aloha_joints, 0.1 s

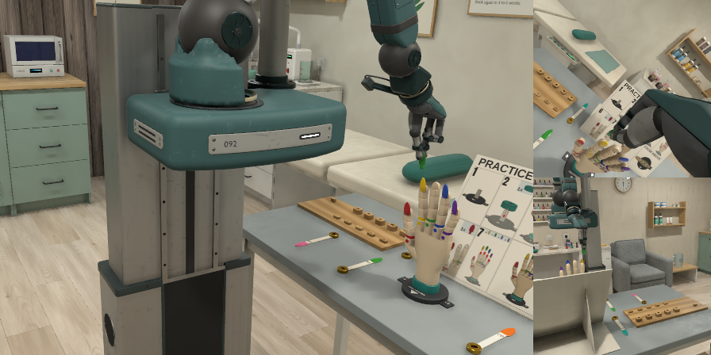R joints -92 32 126 -17 0, 31 503 308, 0 5 -100, -3 100 5, 0, tips 16 37 125, 17 51 125, 6 44 68. Torso joints 870. Base. Camera 763 -361 587, -80 52 -31, 53 85 5
[-1.598, 0.550, 2.199, -0.305, 0.001, 0.00, 0.016, 0.037, 0.125, 0.017, 0.051, 0.125, 0.006, 0.044, 0.068, 0.870, 0.000, 0.000, 0.000]

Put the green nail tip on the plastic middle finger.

[-1.582, 0.558, 2.199, -0.313, 0.003, 0.00, 0.017, 0.042, 0.123, 0.017, 0.051, 0.125, 0.006, 0.044, 0.068, 0.870, 0.000, 0.000, 0.000]
